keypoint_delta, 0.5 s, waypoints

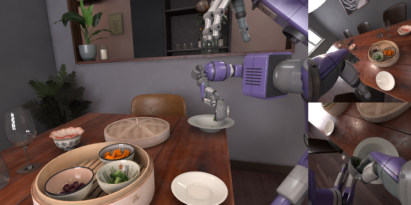R 322 217 943, 74 34 -58, -57 78 -27, 0, tips 15 41 123, 24 54 125, 6 54 124, -10 43 55. L 168 -42 452, 0 100 0, 91 0 42, 96, tips 15 12 123, 21 -106 124, 4 -106 125, -13 -107 122. Camera 1126, -1 22 98, 100 5 0

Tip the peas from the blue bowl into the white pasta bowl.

R490525526478432459483434458t505536479i495479489m498480487r500499501 L500500500
